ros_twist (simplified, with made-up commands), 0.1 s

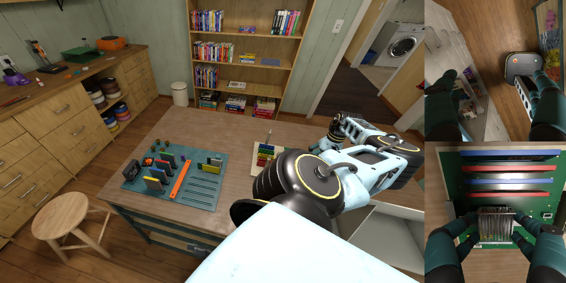R -34 -748 78, 0 0 -100, 94 33 0, 50, tips 19 -32 130, 19 34 131, -19 33 131, -19 -32 131. L 299 356 232, 0 0 -100, 0 -100 0, 112, tips 19 66 131, 19 -66 131, -19 -66 131, -19 66 131. Base. Head -55 44. Camera 97 -69 660, 41 -59 -70, -82 -57 0

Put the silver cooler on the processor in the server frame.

right_twist: {linear: {x: -0.004, y: 0.001, z: -0.022}, angular: {x: 0.00, y: 0.00, z: 0.00}}
right_gripper: {position: 0.035}
right_thumb: {thumb_x: 0.000, thumb_y: 0.000, thumb_z: 0.000}
right_index: {index_x: 0.000, index_y: 0.000, index_z: 0.000}
right_middle: {middle_x: 0.000, middle_y: 0.000, middle_z: 0.000}
right_ring: {ring_x: 0.000, ring_y: 0.000, ring_z: 0.000}
left_twist: {linear: {x: 0.000, y: 0.000, z: 0.000}, angular: {x: 0.00, y: 0.00, z: 0.00}}
left_gripper: {position: 0.112}
left_thumb: {thumb_x: 0.000, thumb_y: 0.000, thumb_z: 0.000}
left_index: {index_x: 0.000, index_y: 0.000, index_z: 0.000}
left_middle: {middle_x: 0.000, middle_y: 0.000, middle_z: 0.000}
left_ring: {ring_x: 0.000, ring_y: 0.000, ring_z: 0.000}
cmd_vel: {linear: {x: 0.000, y: 0.000}, angular: {z: 0.00}}
head: {pan: 0.00, tilt: 0.00}
